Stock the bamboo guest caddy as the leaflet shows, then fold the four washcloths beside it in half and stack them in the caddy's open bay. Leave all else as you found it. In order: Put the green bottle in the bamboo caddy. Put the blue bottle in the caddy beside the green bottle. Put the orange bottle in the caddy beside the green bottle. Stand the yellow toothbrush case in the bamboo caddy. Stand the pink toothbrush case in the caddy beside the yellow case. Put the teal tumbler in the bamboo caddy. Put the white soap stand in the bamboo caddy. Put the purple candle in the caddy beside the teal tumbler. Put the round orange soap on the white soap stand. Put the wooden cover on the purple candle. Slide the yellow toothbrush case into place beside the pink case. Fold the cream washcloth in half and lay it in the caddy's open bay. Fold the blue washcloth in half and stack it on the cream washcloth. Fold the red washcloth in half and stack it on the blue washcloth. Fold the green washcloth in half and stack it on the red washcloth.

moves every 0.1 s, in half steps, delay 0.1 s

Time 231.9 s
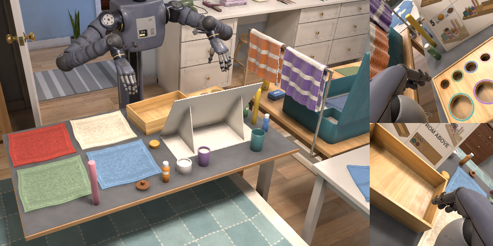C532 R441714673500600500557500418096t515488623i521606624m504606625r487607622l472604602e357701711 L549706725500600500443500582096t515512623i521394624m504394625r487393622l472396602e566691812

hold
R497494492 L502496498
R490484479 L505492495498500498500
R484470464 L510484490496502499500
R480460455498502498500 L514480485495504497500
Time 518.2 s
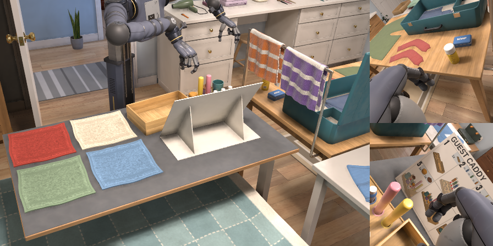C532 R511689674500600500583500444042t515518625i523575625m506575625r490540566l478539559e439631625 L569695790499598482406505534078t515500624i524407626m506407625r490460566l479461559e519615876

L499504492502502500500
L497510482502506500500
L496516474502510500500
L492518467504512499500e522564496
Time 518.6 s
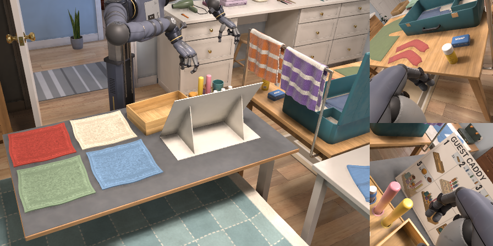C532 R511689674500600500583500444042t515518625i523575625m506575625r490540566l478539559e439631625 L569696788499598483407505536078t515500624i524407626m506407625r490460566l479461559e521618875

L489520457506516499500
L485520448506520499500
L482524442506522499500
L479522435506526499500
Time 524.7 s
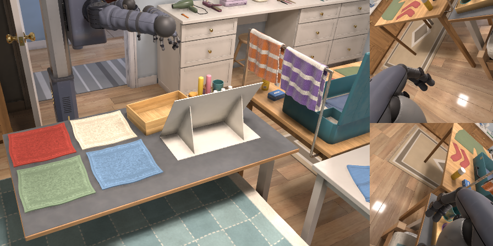C532 R483689738500600500594500535042t515518625i523575625m506575625r490540566l478539559e482631651 L449702805500600500401500516078t515500624i524407626m506407625r490460566l479461559e366680857

B458500500
R502502502498500500500 B466500500
R504502501 B475500500
B484500500
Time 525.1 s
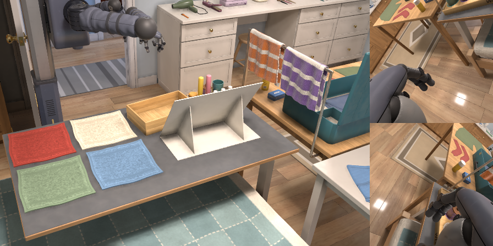C532 R465689730500600500594500535042t515518625i523575625m506575625r490540566l478539559e465631643 L431702796500600500401500516078t515500624i524407626m506407625r490460566l479461559e349680849

hold
B499500496
B501500489
B501500480
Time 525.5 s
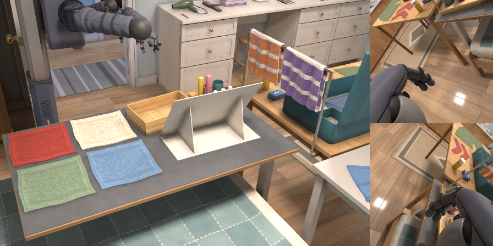C532 R462689727500600500594500535042t515518625i523575625m506575625r490540566l478539559e460631641 L428703794500600500401500517078t515500624i524407626m506407625r490460566l479461559e345680848

B500500472
R497498496 L499498496 B500500464
B500500456
B500500449
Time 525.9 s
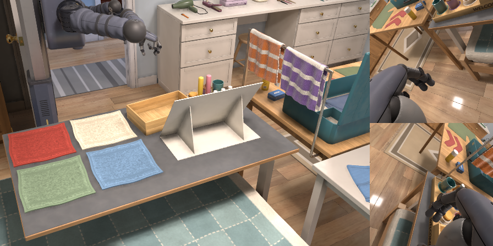C532 R462689718500600499596500527042t515518625i523575625m506575625r490540566l478539559e454631632 L434703788500600500403500525078t515500624i524407626m506407625r490460566l479461559e356680847

B500500443
R500500498 B500500438
L500498498 B500500433
B500500428
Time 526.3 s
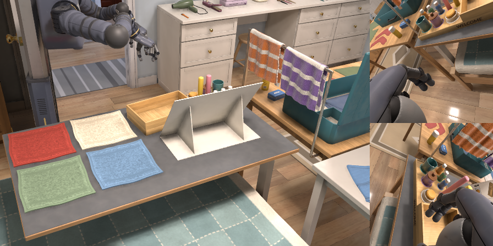C532 R460689698500600499600500510042t515518625i523575625m506575625r490540566l478539559e437631615 L445703772500600500409500541078t515500624i524407626m506407625r490460566l479461559e378680844

L500500498 B500500424
B500500422
B500500420
B500500419
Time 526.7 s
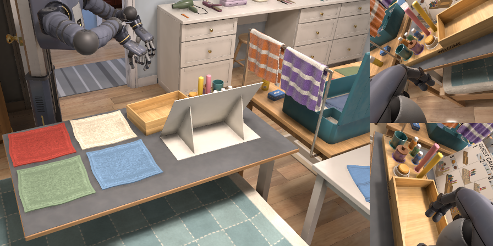C532 R452689673500600500599500487042t515518625i523575625m506575625r490540566l478539559e410631597 L454703748500600500421500561078t515500624i524407626m506407625r490460566l479461559e405680833

R498500498 B500500418
B500500419
B500500421
B500500424
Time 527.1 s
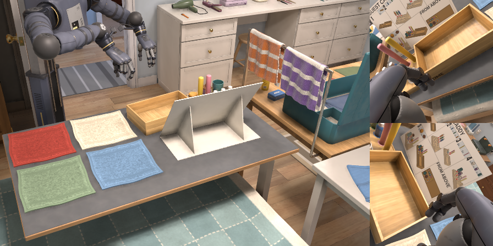C532 R436689648500600500593500463042t515518625i523575625m506575625r490540566l478539559e377631585 L457703720500600500438500579078t515500624i524407626m506407625r490460566l479461559e431680815

B500500427
B500500430
B500500435
B500500441
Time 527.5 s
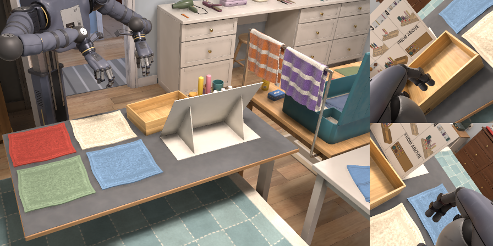C532 R417689630500600500582500443042t515518625i523575625m506575625r490540566l478539559e345631582 L454703696500600500458500591078t515500624i524407626m506407625r490460566l479461559e450680794

R502498502 L500500502 B500500448
B500500454
B500500461
B500500469
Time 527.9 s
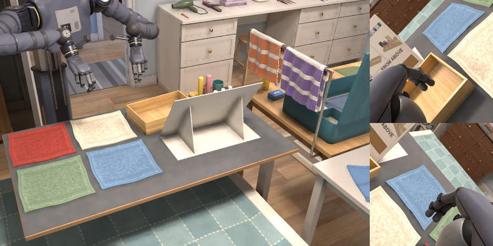C532 R402689619500600500571500430042t515518625i523575625m506575625r490540566l478539559e323631584 L448703678500600500473500596078t515500624i524407626m506407625r490460566l479461559e461680776

L500500502 B499500477
B499500485
R503500504
hold
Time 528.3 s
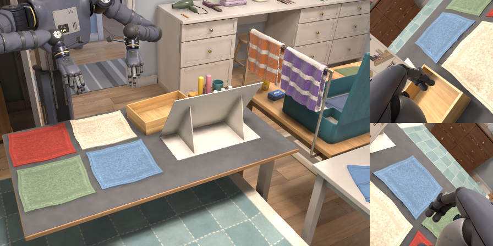C532 R394689616500600500566500425042t515518625i523575625m506575625r490540566l478539559e312631587 L444703671500600500481500598078t515500624i524407626m506407625r490460566l479461559e465680768

L502500502
hold
hold
hold
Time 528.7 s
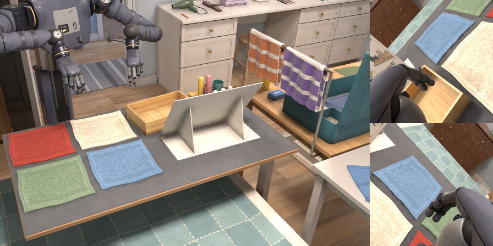C532 R394689616500600500566500425042t515518625i523575625m506575625r490540566l478539559e312631587 L445703671500600500481500598078t515500624i524407626m506407625r490460566l479461559e465680768

R498512502t500499500i500501500m500501500 L494506487t500493500i500506500m500507500
R497528505 L487512474500502500500t500488500i500511500m500512500
R493544507500498500500 L481518459t500488500i500511500m500512500
R491554508500496500500 L475524448500502500500t500489500i500511500m500511500
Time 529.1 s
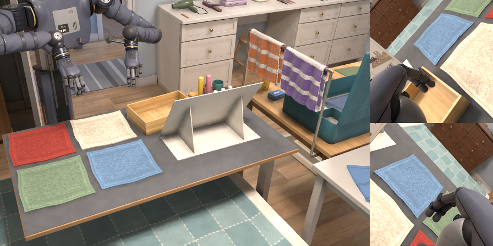C532 R394692617500600500566500425043t515517625i523576625m506576625r490540566l478539559e313633587 L443704669500600500481500598067t515494624i524412626m506413625r490460566l479461559e464682764

R490562510 L469528440500504500500t500496500i499501500m500502500
R490566510500498500500 L467528437t501487498i499506499m500506498r500499498l500499498
R490568512500496498500e500530502 L466530435500504498500t500498500i500503500m500502500r500499500l500499500
R490568512 L469530436500504498500t500492499i500507499m500506499r500500499l500500499
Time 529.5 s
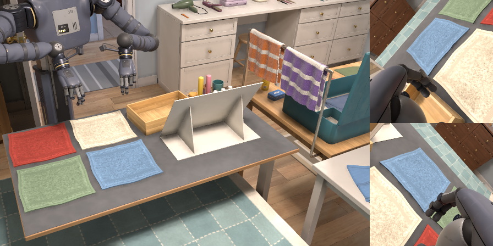C532 R392705619499600500567500426044t515517625i524576625m506576625r490540566l478539559e313641587 L437710656500600500483500599048t515483624i523420626m506422625r490460566l479461559e460689751

R493564509500498500500 L469530438498504500500t500503501i501500500m500499501r500501501l500500501
R499560506 L472534444498504500500i500499500m500499500
R503556506 L483540462t500504501m500498501r500500501
R507552505 L497548480
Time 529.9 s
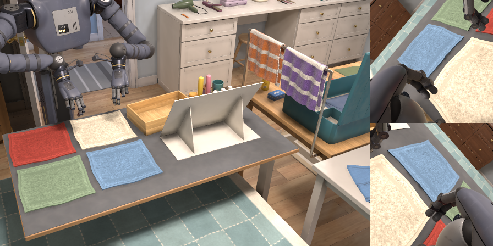C532 R390719621500600500569500427044t515517625i524576625m506576625r490540566l478539559e314648588 L430717642500600500487500599041t515480624i524424625m506424625r490460566l479461559e455693738

R509552503e519524505 L505554495
R509550505 L509558503
R507544503 L509554505
R504540501 L507550503
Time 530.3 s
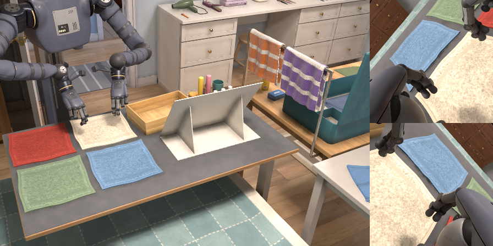C532 R392731621500600500569500427044t515517625i524576625m506576625r490540566l478539559e318654589 L430729640500600500487500599044t515482625i524424625m506424626r490460566l479461559e452696739

R502534502 L504544501
R502532502 L504538501
R502528502 L502532502
R500524502e509508503 L503528504
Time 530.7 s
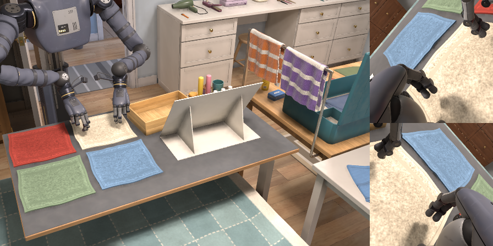C532 R393739622500600500569500427044t515517625i524576625m506576625r490540566l478539559e320659591 L431739640500600500487500599044t515482625i524424625m506424626r490460566l479461559e450698742

R500518500 L500520502
R502512500 L502514500
L500506500
hold
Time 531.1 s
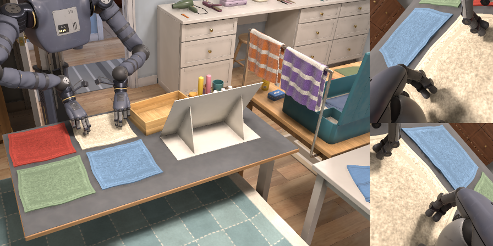C532 R393744622500600500569500427044t515517625i524576625m506576625r490540566l478539559e321661591 L432743640500600500487500599044t515482625i524424625m506424626r490460566l479461559e449699743

hold
R500502500 L500504500
R500506500 L500506500
R500508500 L500506500
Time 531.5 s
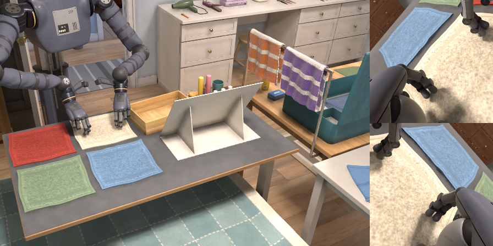C532 R393744622500600500569500427044t515517625i524576625m506576625r490540566l478539559e321661591 L432744640500600500487500599044t515482625i524424625m506424626r490460566l479461559e448699743

R500506500 L500506500
hold
hold
R500504500 L500504500
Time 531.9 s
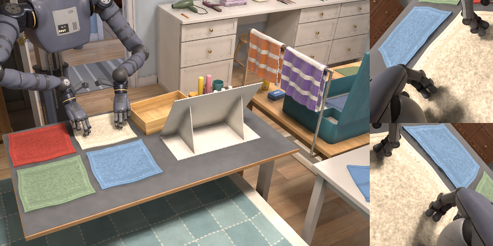C532 R393745622500600500569500427044t515517625i524576625m506576625r490540566l478539559e321662591 L432745640500600500487500599044t515483625i524424625m506424626r490460566l479461559e448700743

R500506500 L500506500
Lt500500499
Rt500501500
hold
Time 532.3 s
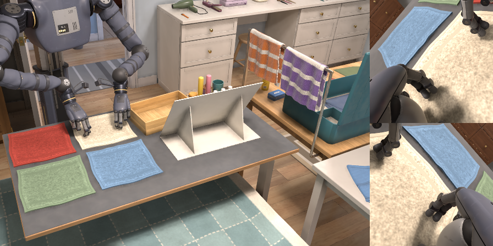C532 R393745622500600499569500427044t515517625i523576625m506576625r490540566l478539559e321662592 L432745640500600500487501599044t515483624i524424625m506424625r490460566l479461559e448700743

Rm500501500
Rt500505500i500496500m500496500 Lt500496500i500504500m500504500
Ri500495500m500495500 Li500505500m500505500
Rt500505500 Lm500505500
Rt500506500i500495500m500495500 Lt500496501i500505500m500505500
Ri500495500m500495500 Li500505500m500505500
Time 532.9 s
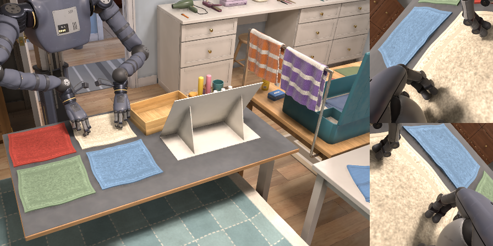C532 R393745622500600500569500427040t515518625i524573625m506573625r490540566l478539559e321662591 L432745640500600499487501599039t515481624i524427625m506427626r490460566l479461559e448700743

Rt500506500i500495500m500495500 Lt500496500i500505500m500506500
Rt500507500i500494500m500495500 Lt500494500i500506500m500506500
Rt500507500i500494500m500495500 Lt500493500i500506500m500506500
Rt501504499i500494500m500495500 Li500506500m500506500
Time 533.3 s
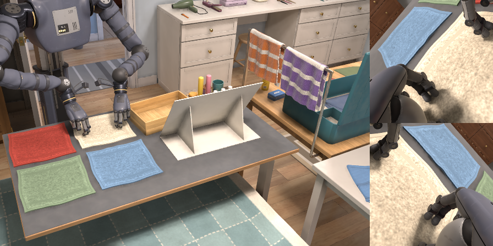C532 R393745622500600500569500427033t514520625i524569626m506568625r490540566l478539559e321662591 L432745640500600499487501599033t515479625i524431626m506431626r490460566l479461559e448700743

R498504498500500500500i500493500m500494500 Lt500493499i500507499m500507499
Ri500493499m500494499 Lt501492499i500507499m500507499
Ri499492499m500494499 Li500507499m500507499
Ri499492499m500494500 Lt500494500m500506500
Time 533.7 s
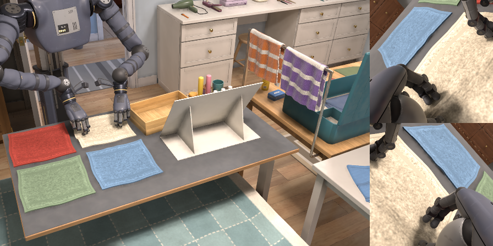C532 R393745622500600500569500427025t515523625i524563626m507562626r490540566l478539559e321662591 L432745640500600499487501599021t515474625i524438625m507438626r490460566l479461559e448700743

Rm500495500 Lt500494500i499505500m500506500
Rt500501500i500493499m500495500 Lt500494500i499505500m500506500
Ri500493499m500494499 Lt500492499i499505500m500507499
Ri500493500m500494500 Lt501491499i500506500m500507499
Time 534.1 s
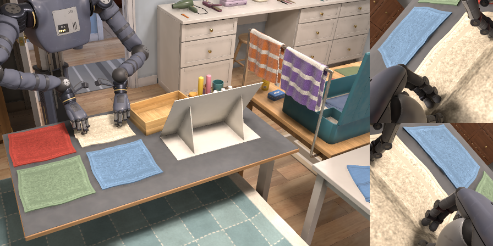C532 R393745622500600500569500427019t515523624i524557626m507557626r490540566l478539559e321662591 L432745640500600500487501599012t514470625i524443626m507444626r490460566l479461559e448700743

Ri499494500m500495500 Lt501492499i500506500m499507499
Ri499493499m499494500 Lt501492499i500507499m499507499
R498506500t500505500i499496499m499498499 Lt501491498i499505498m499505498
Rt501516497i498492497m499494497r500500499l501500499 Lt502478493i497510496m499510495r500500498l500500498
